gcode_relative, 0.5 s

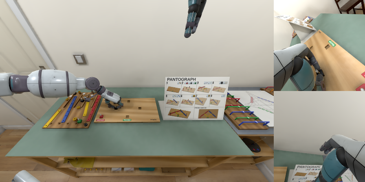R 689 -14 528, 0 0 -100, 99 -11 0, 119, tips 21 -14 152, 30 130 154, 6 130 155. L 590 341 26, 12 -1 -99, -29 96 -4, 6, tips 26 -38 134, 26 -73 137, 9 -56 79. Base. Camera 210 30 570, 72 27 -63, 35 -94 0

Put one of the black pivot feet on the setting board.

T2 G91 G1 X2.8 Y-0.6 Z-3.3 A2.3 B4.8 C0.1 S0.0
